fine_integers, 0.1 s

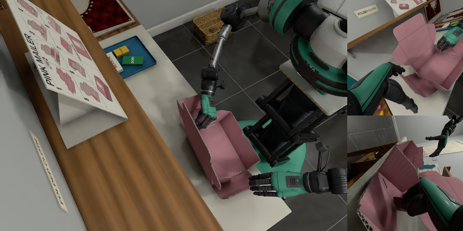R 483 -122 842, 67 7 -74, 4 99 13, 0, tips 9 36 124, 20 48 125, 2 48 125, -13 49 121, -29 50 110. L 445 219 960, 7 -28 -96, -85 48 -20, 96, tips 15 9 124, 21 -103 125, 4 -104 126, -12 -103 121, -28 -102 103. Base. Camera 876 307 1884, -27 -43 -86, -86 52 1
48271,-12184,84153,1070,24099,1371,0,901,3631,12371,1986,4807,12482,195,4816,12531,-1260,4944,12064,-2854,5026,10960,44503,21917,96049,14971,-26343,4338,9600,1534,928,12379,2072,-10284,12519,409,-10353,12563,-1220,-10340,12137,-2778,-10225,10326,0,0,0

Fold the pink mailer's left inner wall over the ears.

48235,-12273,83593,1110,24234,1387,0,2125,7304,10490,1939,3372,11863,516,4018,12133,-1127,4631,11948,-2508,4792,10831,44053,23744,94757,18088,-23660,5260,9600,1555,865,12419,2068,-10302,12515,406,-10335,12565,-1225,-10342,12134,-2779,-10228,10325,-8,4,1
